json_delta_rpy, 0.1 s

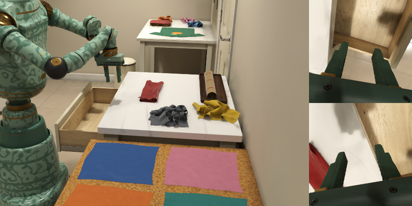R 539 -100 923, 8 -1 -100, -98 17 -8, 46. L 431 135 934, 22 0 -98, -98 0 -22, 40. Base. Camera 875 -1650 1461, -8 92 -38, 100 10 2

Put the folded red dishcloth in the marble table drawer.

{"base": {"forward": 8.9, "left": -1.3, "turn_left": 0.0}}
